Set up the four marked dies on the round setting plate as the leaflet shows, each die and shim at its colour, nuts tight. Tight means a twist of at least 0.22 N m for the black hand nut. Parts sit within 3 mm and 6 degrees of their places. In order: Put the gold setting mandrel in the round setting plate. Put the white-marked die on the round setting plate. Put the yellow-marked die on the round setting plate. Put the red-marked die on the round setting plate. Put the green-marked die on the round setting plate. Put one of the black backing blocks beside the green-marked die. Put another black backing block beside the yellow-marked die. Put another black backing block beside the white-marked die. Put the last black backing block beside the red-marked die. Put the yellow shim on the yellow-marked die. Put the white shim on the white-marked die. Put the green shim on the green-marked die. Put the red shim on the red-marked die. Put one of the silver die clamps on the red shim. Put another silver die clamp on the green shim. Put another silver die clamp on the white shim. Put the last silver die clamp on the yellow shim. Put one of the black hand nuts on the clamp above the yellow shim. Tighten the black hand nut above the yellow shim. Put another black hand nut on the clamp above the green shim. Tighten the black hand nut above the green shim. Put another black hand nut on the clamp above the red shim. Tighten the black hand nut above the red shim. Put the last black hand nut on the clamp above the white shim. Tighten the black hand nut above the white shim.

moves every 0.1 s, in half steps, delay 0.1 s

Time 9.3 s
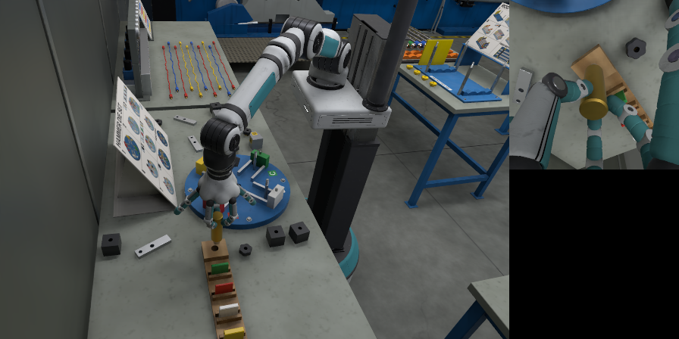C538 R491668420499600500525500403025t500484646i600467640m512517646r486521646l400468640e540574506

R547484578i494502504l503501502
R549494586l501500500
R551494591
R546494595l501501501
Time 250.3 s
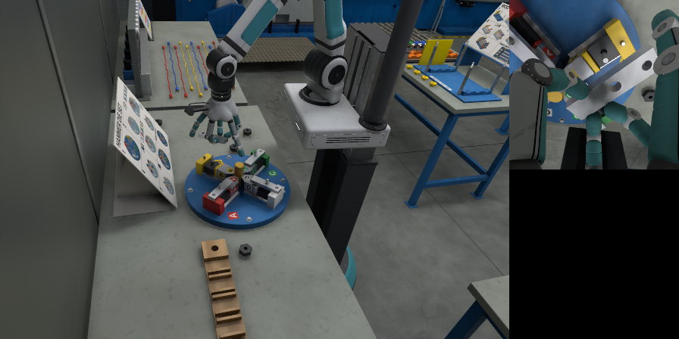C538 R485667493501600501551499586024t500478633i590471645m511515633r488515633l400468640e544531528

R504548502
R503524504499500502500
hold
hold
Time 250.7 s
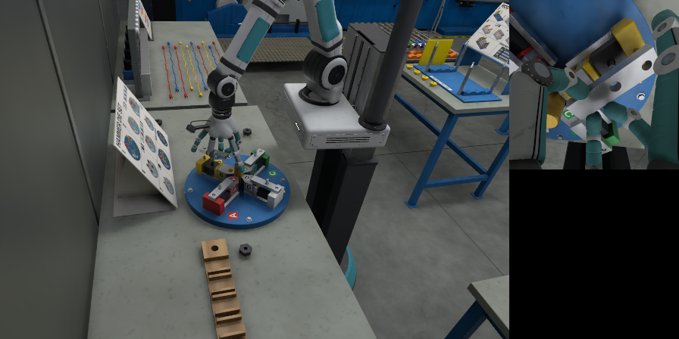C538 R486677493501600500551500586024t500478633i589471645m511515633r488515633l400468640e539533525

hold
Rt500519483i501500499m503483490r496484492
hold
Ri509497494l495498496
Ri512496493
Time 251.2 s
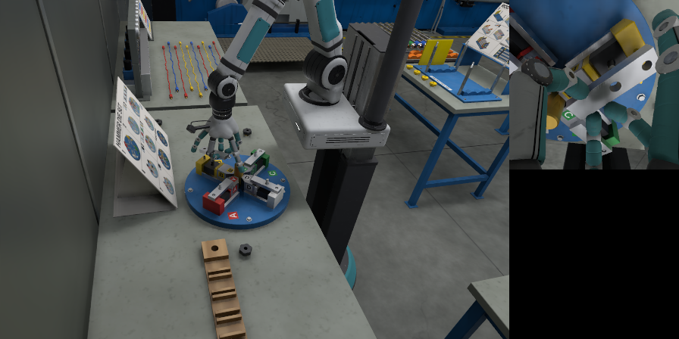C538 R486677493500600500551500586024t500478633i592470644m511515633r488515633l399467640e539533525

Ri512496492l495498496
Ri511496492l495498495
Ri509497492l495499495
Ri509497493l495499495
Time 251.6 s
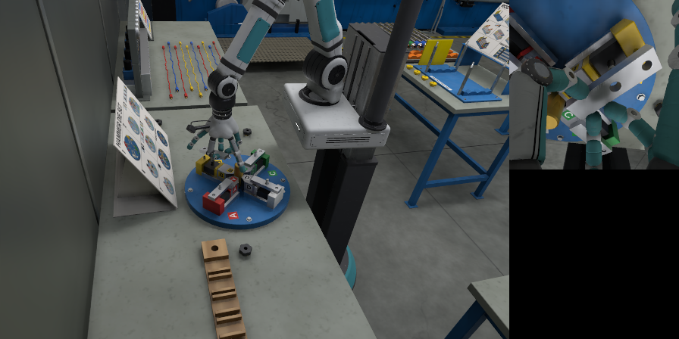C538 R486677493500600500551500586024t500478633i606465634m511515633r488515633l394465634e539533525

Rl495499495
Ri503499497
hold
hold
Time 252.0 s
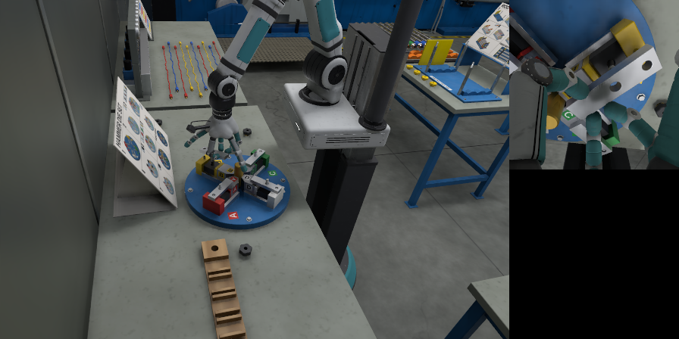C538 R486677493500600500551500586024t500478633i611464630m511515633r488515633l389464630e539533525

hold
hold
R504496502
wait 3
R501498503502500501500
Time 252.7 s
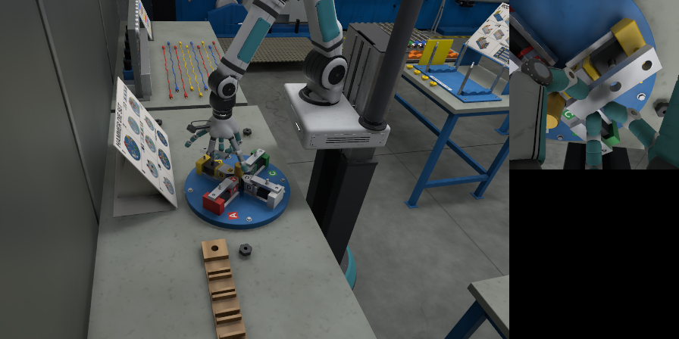C538 R486677493500600500551500586024t500478633i611464630m511515633r488515633l389464630e539533525

R501500503507500504500
R501502503512500504500
R499502502513502505500
R499502502513502505500
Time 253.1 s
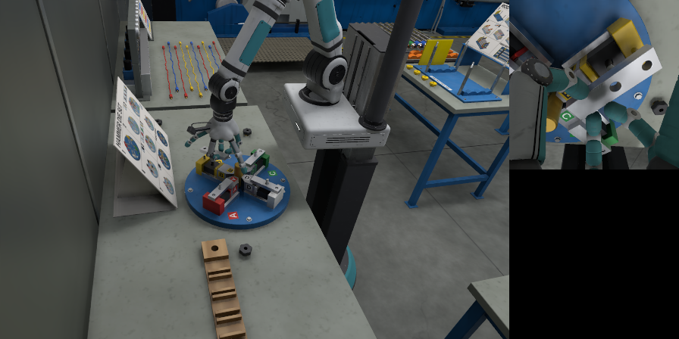C538 R486677493498600507551495586024t500478633i611464630m511515633r488515633l389464630e539534523

R501502503513500505500
R501502503512500504500
R499504502
R499508502
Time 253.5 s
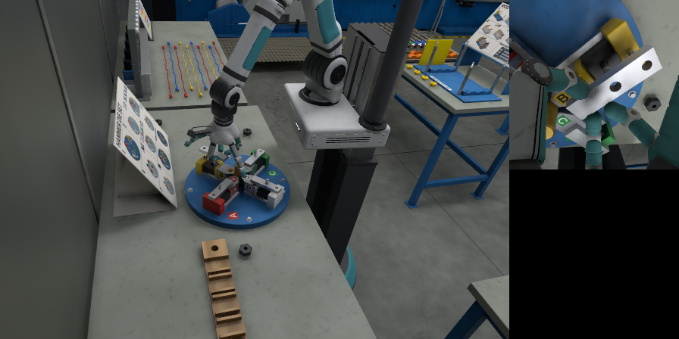C538 R485679493496599515552490585024t500478633i611464630m511515633r488515633l389464630e538535520

R501508503
R504508502
R504508502
R503508504
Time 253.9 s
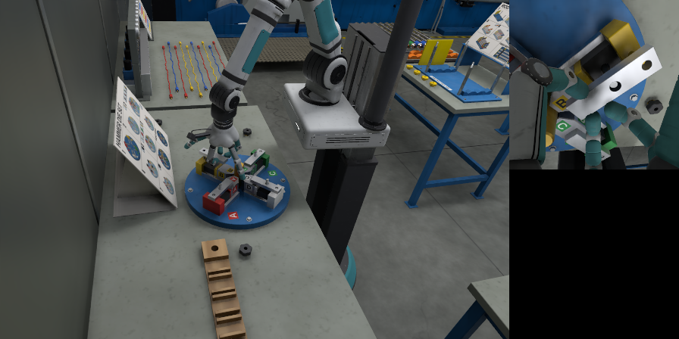C538 R485681493496599515552490585025t500477633i611464630m512515633r487515634l389464630e536536519

R501508503
R501508503
R502508501
R502508501
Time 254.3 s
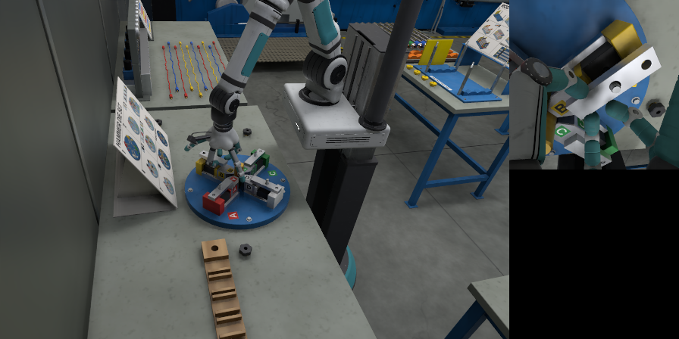C538 R485684493496599515552490585026t500477634i611464630m514515633r486515634l389464630e534537517

R502508501
R501508503
R501508503
R501510503
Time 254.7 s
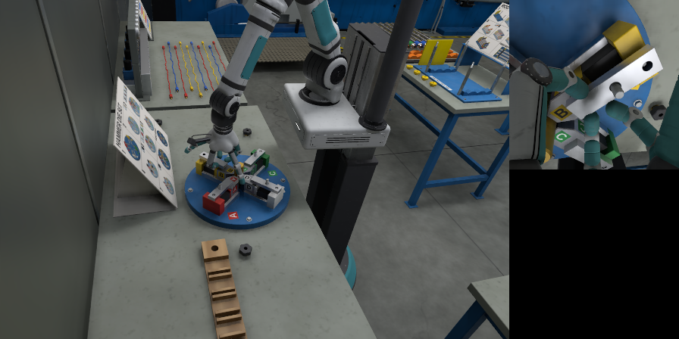C538 R485686493495599515552490585026t500477633i611464630m514515633r486515634l389464630e533538516

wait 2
R504500502t500512492m499491495r500492496
Rt500501500i501500500m500499500r500499500
Rt500499500i500499500m500501500r499500500
Ri499500500m501501500r499501500
Rt500499500m501501500
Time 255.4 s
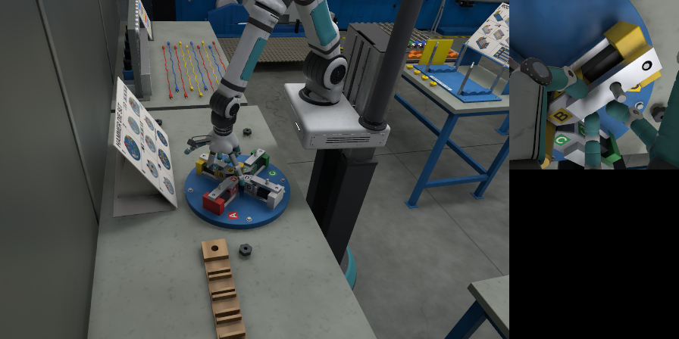C538 R485687493495599515552490585028t500476634i611463630m514516633r486516634l389464630e532538516

R501498503t500499500m501502500r499501500
Rt500495500m503504500r497504500
Rt500494499i502500499m503505500r497506499
Rt500497499i501500500m501504499r499505499l499500500
Rt500501499i500500501l500500501
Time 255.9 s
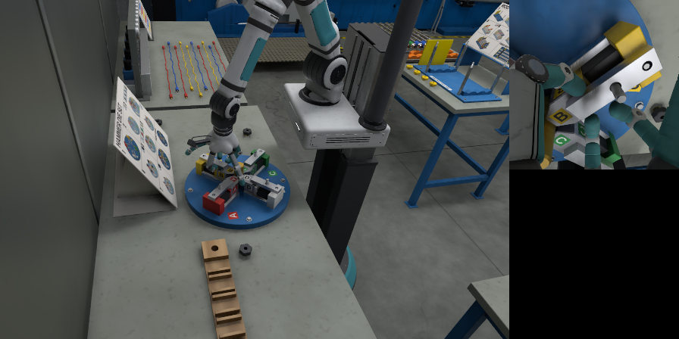C538 R485687493495599515552490585039t500471633i610464630m517520633r483520633l389464630e532538516

Ri500500501
Ri501500500l499499500
Rt500501500i503499498
hold
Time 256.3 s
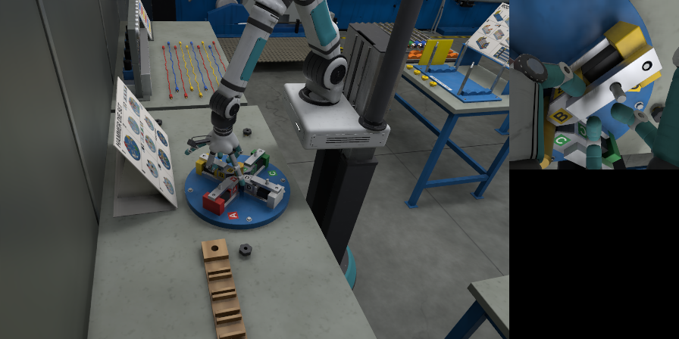C538 R485687493495599515552490585039t500472632i611464631m516521632r484522633l387463629e532538516

hold
R504478502
R504452502l498500498
R501430503
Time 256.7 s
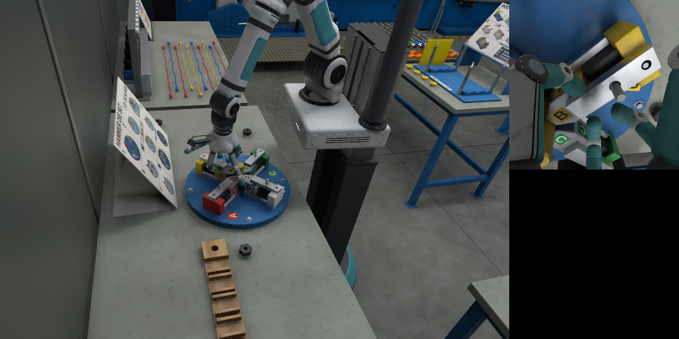C538 R485684493495599515552490585038t500473632i613463629m516521632r484522633l389464631e536536518

R501420503
R501430503l497499497
R502450501
R499474502
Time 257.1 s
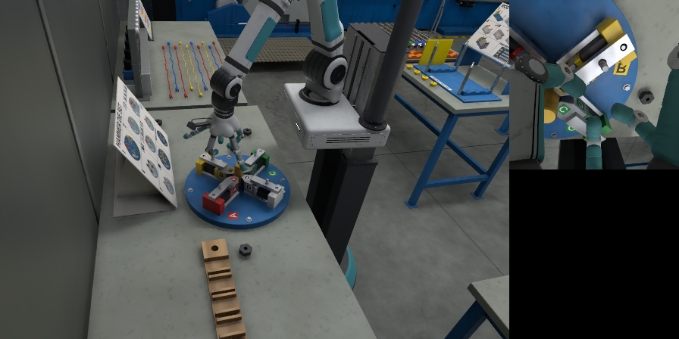C538 R486669494495599515552490585038t500473632i613463629m516521632r484522633l389464631e545531525

hold
Rl498499498
hold
R504498502m500501501
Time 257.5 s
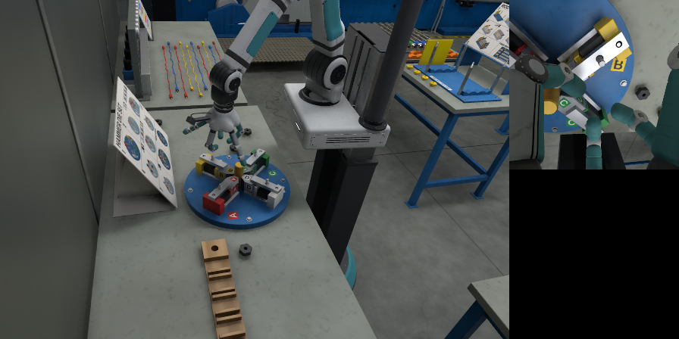C538 R485667493495599515552490585038t500473632i613463629m516521632r484522633l388464630e545531525

Rt500493507i496501504m504507507r496506506l503501503
Rt500476514i488504510m515522515r485521515l512504510
Rt500454515i479507515m526536515r474536515l522507515
Rt500450507i477508513m530542506r470542506l523508514
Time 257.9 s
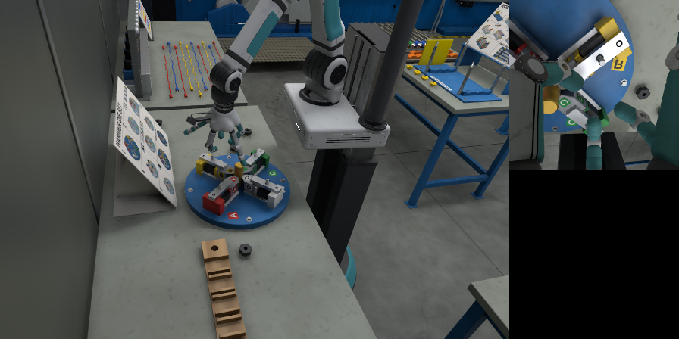C538 R485667493495599515552490585071t500457644i606465635m525535645r474535645l394466635e546531526

Rm521528500r480528500l516505509
Rt500481497i492503504m512517497r488517497
hold
Ri499500501m502503499
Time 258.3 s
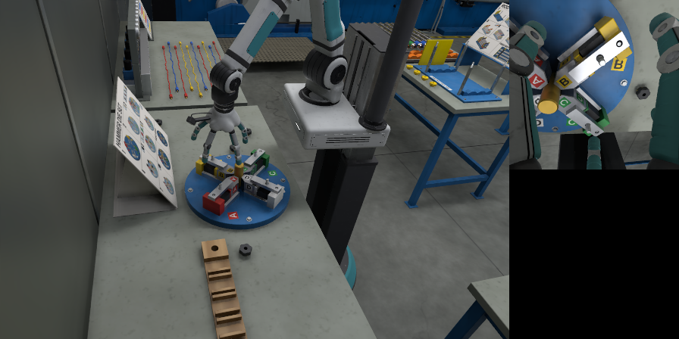C538 R485667493495599515552490585158t500412647i587472646m552571647r448571647l413472647e546531526

R499498506500498500500t500505500i497501501m500499500r501499500l503501500
R492498519499488497500t500510500i494502500m497496500r503496500l506502500
R483498536500476496500t500512500i492503500m495493500r505493500l508503500
R469500558498462495500t500509499i491503499m494492499r506492499l509503499
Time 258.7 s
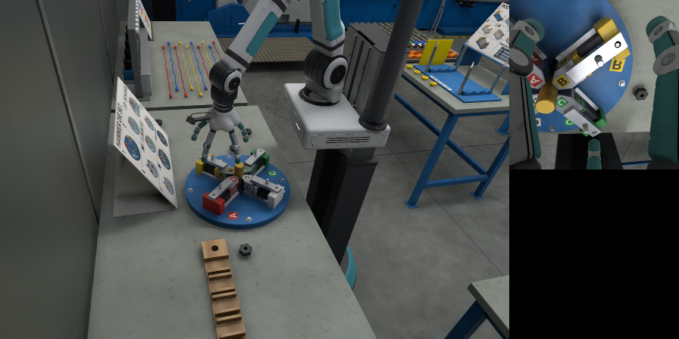C538 R484667496496599514546489588153t500418647i581474647m550570647r450570647l419474647e545531527

R458500577498450492500t500506499i491503499m494492499r506492499l509503499
R454498589498442492500t500505499i490503499m494492499r506492499l509503499
R450498591498438492500t500504500i490503500m494492500r506492500l510503500
R450498591499436493500t500505500i490503500m494492500r506491500l510503500
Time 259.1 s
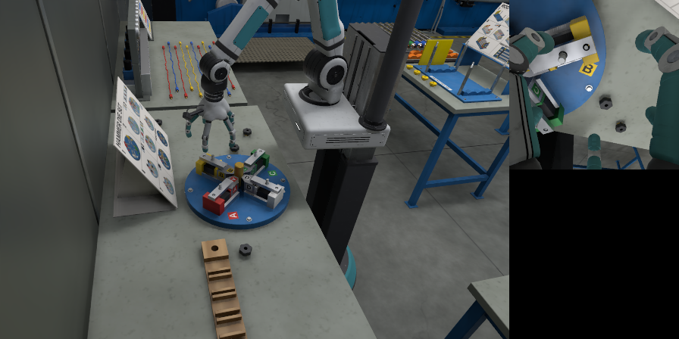C538 R474667512497599511509489599129t500427646i569478646m543559646r457559646l431478646e541531532

R452498592499434493500t500506500i490503500m494491500r506491500l511503500
R449498593498434495500t500507500i489503500m493491500r507491500l511504500
R448500597498434495500t500508500i489503500m493491500r507491500l511504500
R445498598498432495500t500508500i489504500m493491500r507491500l511504500
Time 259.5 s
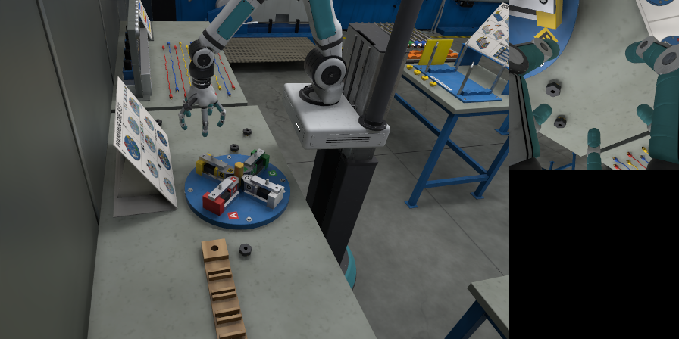C538 R463667532497600508461492592107t500435646i557481646m535548647r465548646l443482647e535533538

R441498596498432495500t500508500i489504500m493490500r507490500l511503500
R436500593497432496500t500508500i489504500m493490500r507490500l511503500
R433500591497432496500t500509500i489504500m493490500r507490500l511503500
R427500588497434496500t500510500i489504500m493490500r507491500l511504500
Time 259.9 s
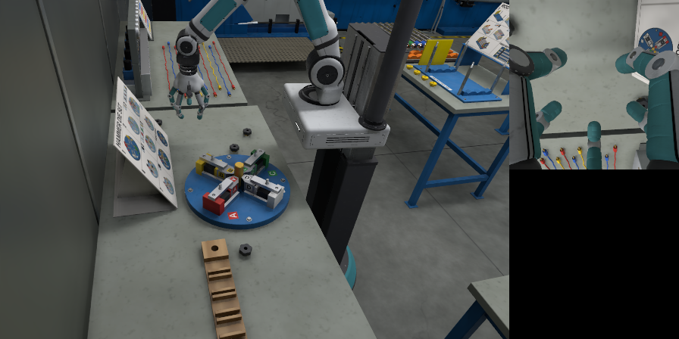C538 R449667552499600504421496561081t500445646i544486647m527537647r473537647l456486647e525538545

R420500584497438496500t500510500i489504500m493491500r507491500l511504500
R412500575496440498500t500511500i489503500m493491500r507491500l511504500
R406502565497444501500t500511500i495501500m497496500r503496500l505502500
R409506555497452501500t500511501i495501500m497496500r503496500l505502500
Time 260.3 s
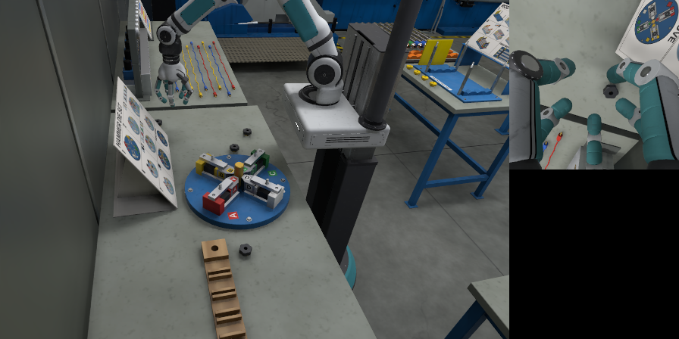C538 R430667569500600501402500519055t500459646i531490647m519526647r481526647l469490647e511549553

R421510546498460499500t500511500i497501500l503501500
R447518530500472500500t500504498i491503497m495492497r505492497l509503497
R474526513501486503500t500501500i499500500m500499500r500499500l501500500
R494520503t500502500
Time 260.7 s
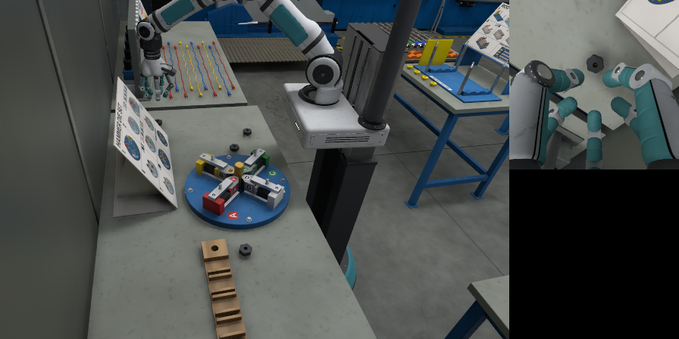C538 R415671577501600500400501493039t500469645i525492645m515521646r485521646l475492646e501559557

Rt500507498i492503497m495493497r505493497l508502497
Rt500499500i501500500m501501500r499501500l499499500
Rt500498500i501500500m501501500r499501500l499500500
Rt500499502i505498502m503504502r497504502l495499502
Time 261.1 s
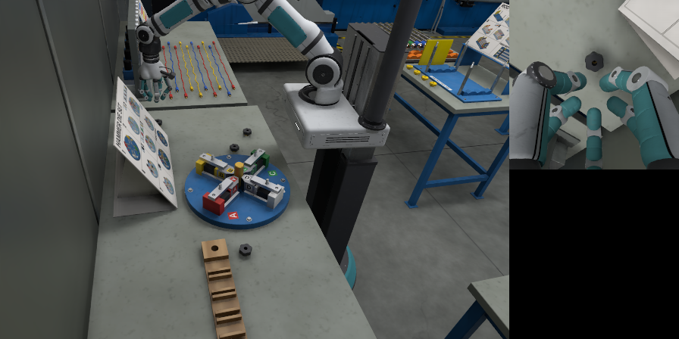C538 R414673577500600500400500492036t500471645i523492645m514520645r486520645l477492645e501560557

Rl497499501
hold
R503498499
hold
hold
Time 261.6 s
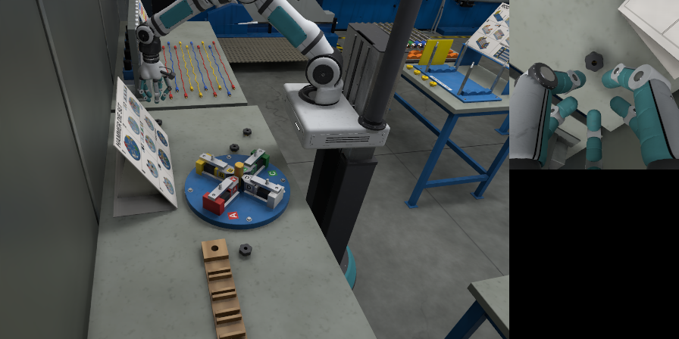C538 R414673577500600500400500492040t500472647i527491646m516522647r484523647l473491646e501559557

R503518499
R503538499
R502558501
R502568501
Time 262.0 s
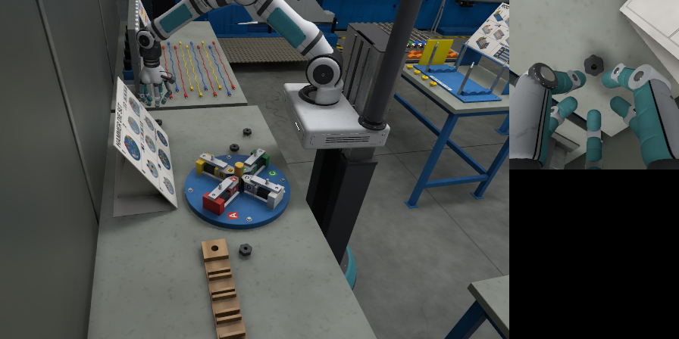C538 R414681577500600500400500492040t500472647i527491646m516522647r484523647l473491646e498563558

R502558501
R503540499
R503520499
hold
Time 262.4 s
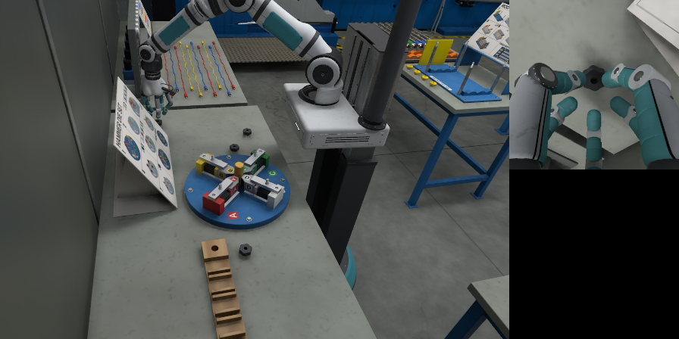C538 R414691577500600500400500492040t500472647i527491646m516522647r484523647l473491646e495568559

hold
hold
R503514499
R503530499
R502536501
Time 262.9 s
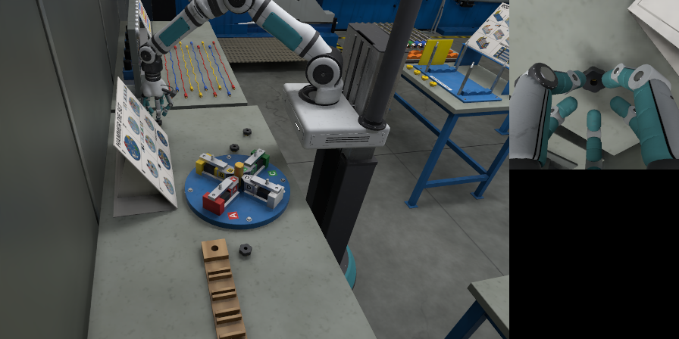C538 R415693577500600500400500492040t500472647i527491646m516522647r484523647l473491646e494570559

R500534500
R503530499
R503522499
R502510501
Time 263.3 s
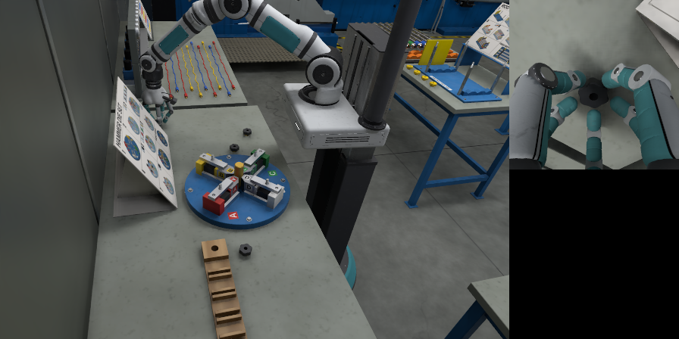C538 R414700577500600500400500492040t500472647i527491646m516522647r484523647l473491646e492574559

hold
hold
hold
Rt500502500i499501500m499499500r501499500l501501500
Rt500506500i496502500m497496500r503496500l504502500
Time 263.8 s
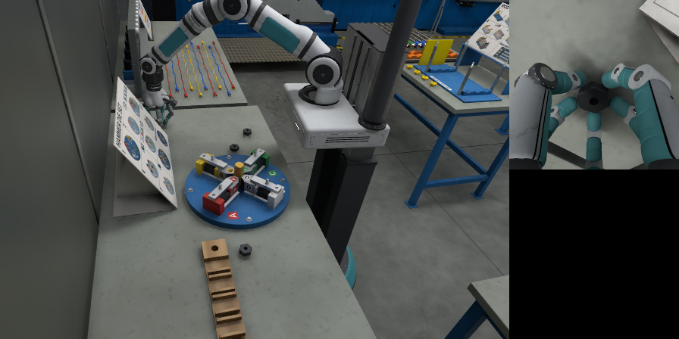C538 R414701577500600500400500492040t500472647i527491647m516522647r484522647l473491646e492574559

hold
Rt500506500i495501500m497496500r503496500l505501500
R503500499t500500499i499500500m500500499r500500499l502500500
Rt500507497i493502497m495493496r505493496l507502497
Rt500512494i487504493m491487492r509487492l513504493
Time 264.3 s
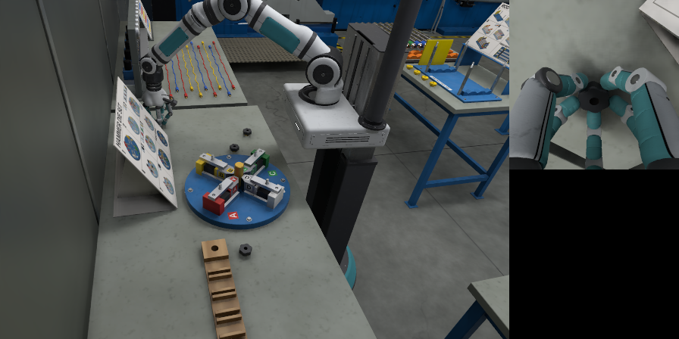C538 R414701577500600500400500492035t500475647i524492647m515521647r485521647l476492647e492574559

Rt500515493i482506490m488483490r512483490l518506490
R502494501m488484490l517505491
R503476499
R508452498500496500500m488485491r512485491
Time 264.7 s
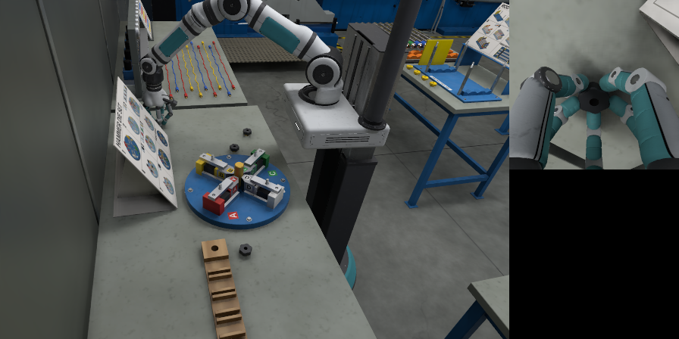C538 R414701577500600500400500492032t500476647i522493646m514519646r485519646l477493646e492573559

R528432486500480500500
R552424471500462500500
R575442459500446500500
R588468450501434498500
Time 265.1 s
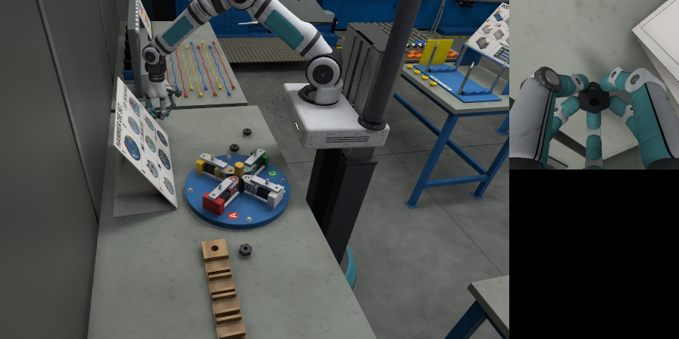C538 R422687573499600500404499472032t500476647i522493646m514519646r485519646l477493646e502558556

R589482446499428497500
R579482443498426499500
R569482440498428499500
R563482439500428500500
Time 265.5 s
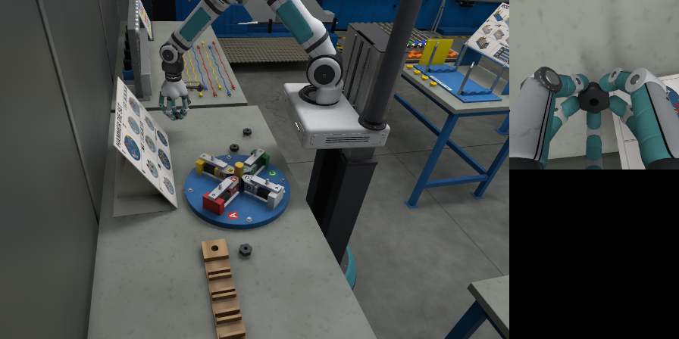C538 R440683561499600500432500427032t500476647i522493646m514519646r485519646l477493646e513546550

R555484436500428500500
R549484435501428498500
R544482435499428497500
R542482436498428499500
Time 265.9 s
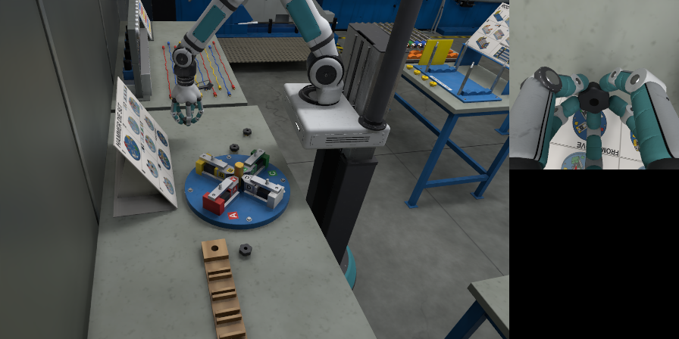C538 R452679547500600501480501402032t500476647i522493646m514519646r486519646l477493646e521540543

R538484434498428499500
R536484433498428499500
R535482435500428500500
R537482436500428500500
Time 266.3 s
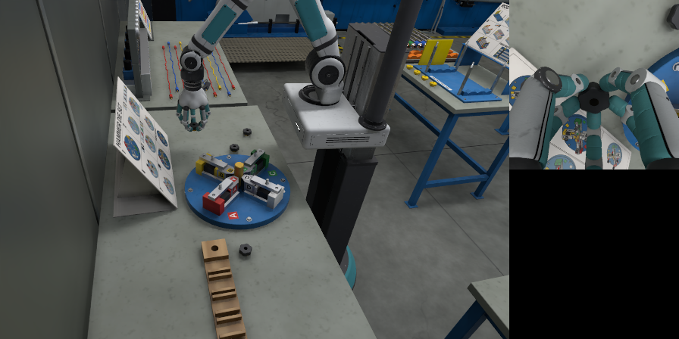C538 R460676532500600500534500406032t500476647i522493646m514519646r485519646l477493646e528536538

R538482434498428499500
R536482433498428499500
R535484435498428499500
R535484435498428499500
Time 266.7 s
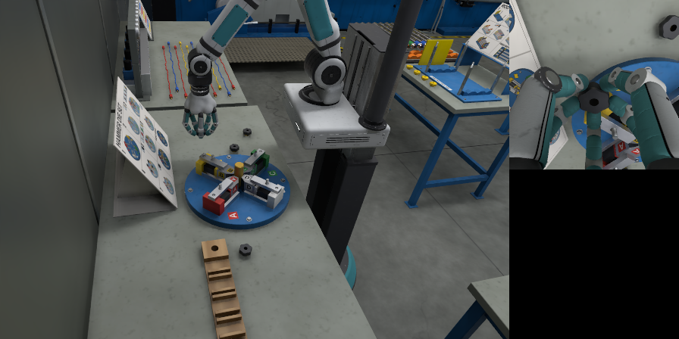C538 R468672518500600501578500438032t500476647i522493646m514519646r485519646l477493646e535534533

R535482435498428499500
R535482435498428499500
R535486439498434499500
R530492448497442501500
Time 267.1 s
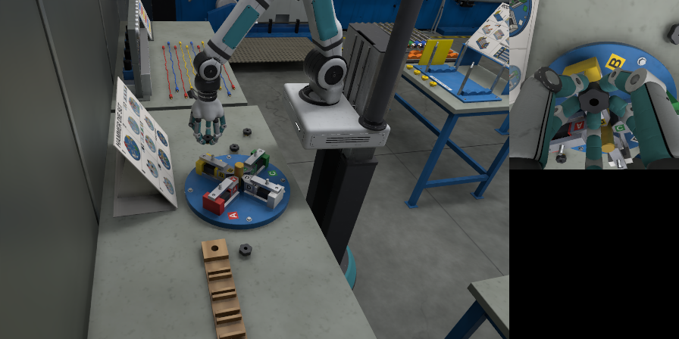C538 R475669503500600501599500488032t500476647i522493646m514519646r485519646l477493646e540532529

R521510466497460501500
R511526483498480499500
R505520496500492500500
R500504500500498500500
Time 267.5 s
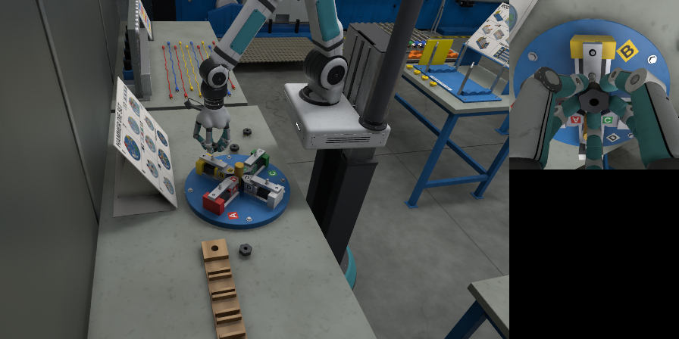C538 R479672496500600500599500513032t500476647i522493646m514519646r485519646l477493646e539533527

R503498504
hold
hold
Ri484505492m487486491r513486491
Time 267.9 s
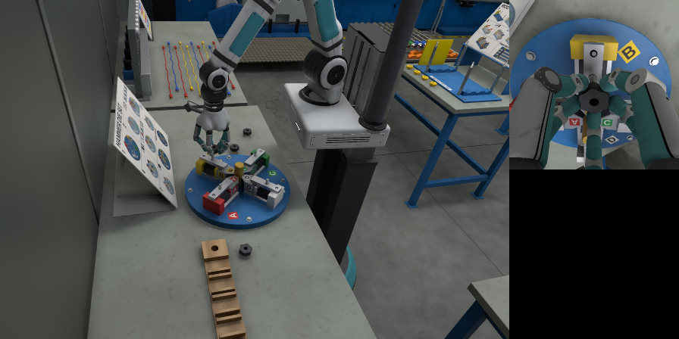C538 R479672496500600500599500514032t500476647i522493646m514519646r486520646l477493646e539533527

R501498503
R500498504
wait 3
R502500501
R500506500
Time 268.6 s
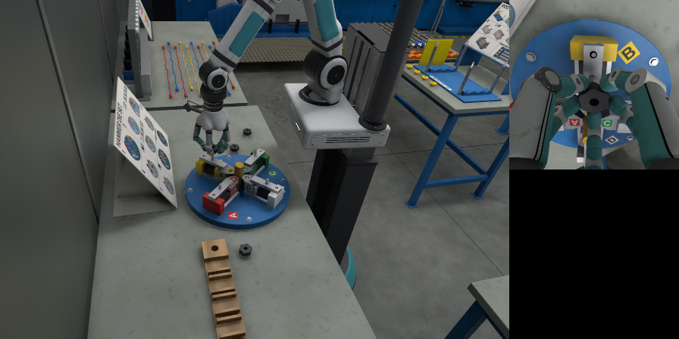C538 R479673496500600500599500513032t500476647i522493646m514519647r486520646l477493646e539533527

R500508500
R500508500
R500508500499502502500
R501510503
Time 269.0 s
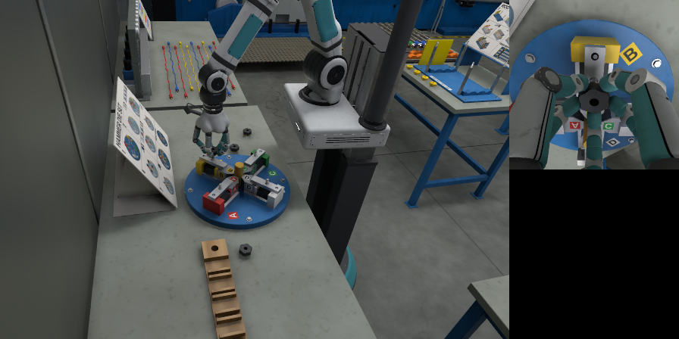C538 R479675496500600500599500513032t500476647i522493646m514519647r486520646l477493646e537534526

R503510504
R503510504
R502510501
R502510501
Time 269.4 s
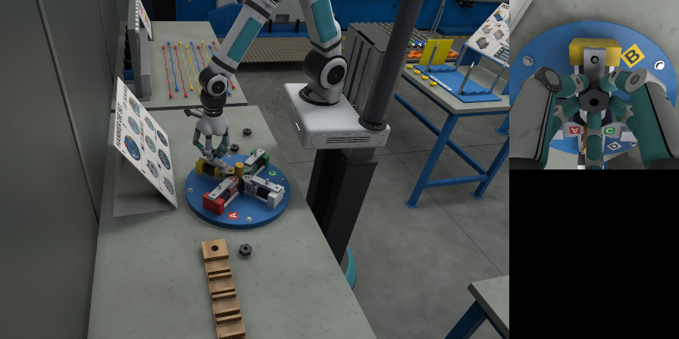C538 R479678496500600500599500513032t500476647i522493646m514519647r486520646l477493646e535535525

R502508501
R502510501
R502510501
R502498501
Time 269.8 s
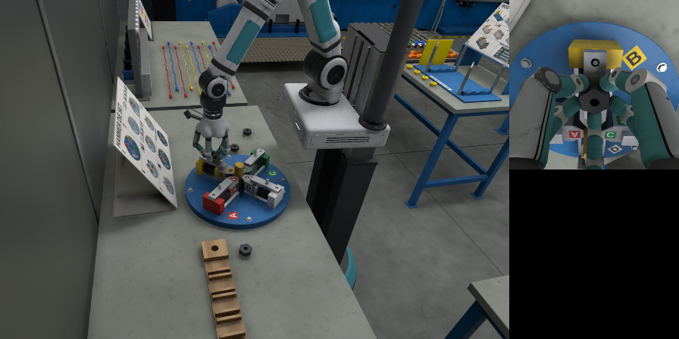C538 R479679496500600500599500513032t500477647i523493646m514519647r486520646l478493646e534535524

hold
hold
hold
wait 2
R502498501500542500500
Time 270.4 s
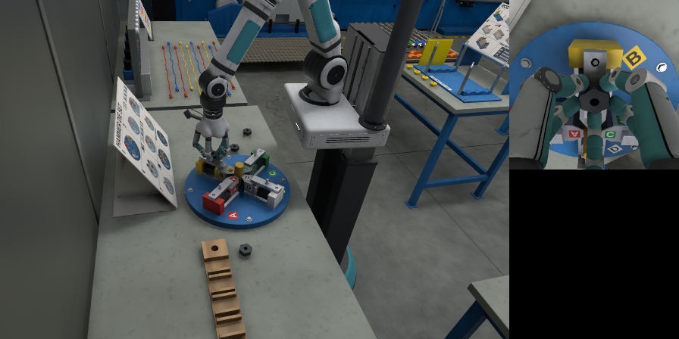C538 R479679496500600500599500513032t500476647i523493646m514520647r486520646l478493646e534535524

R502498501500586500500
R502500501500602500500
R502500501499604502500i483506491m486486490r511485491
R502498501499606502500
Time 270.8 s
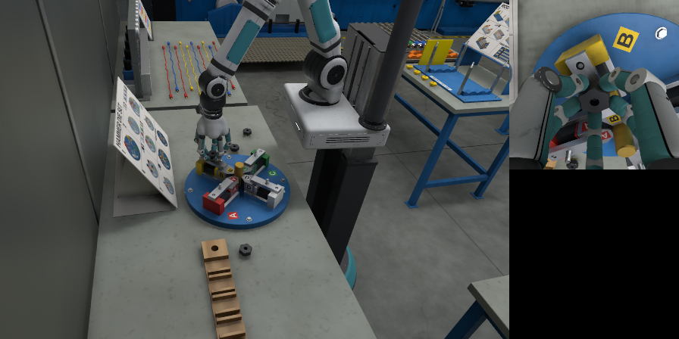C538 R479679496500600500584500446032t500476647i522493646m515519647r486520646l478494646e534535524

R502498501498606499500
R502500501498604499500
R502500501500604500500
R503498499500604500500
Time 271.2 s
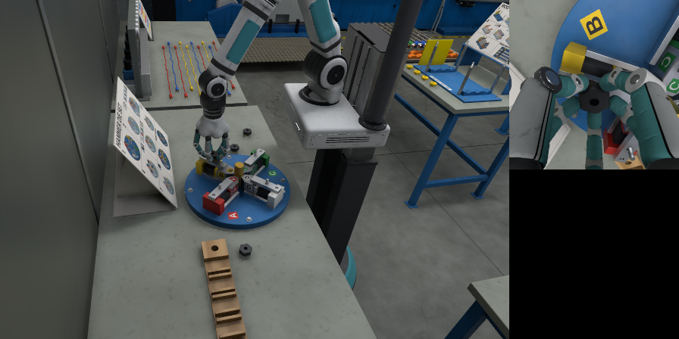C538 R479679496500600500522500403032t500476647i522493646m515519647r486520646l477493646e534535524

R502500501500606500500
R502500501500606500500
R502500501500604500500
R502500501500604500500
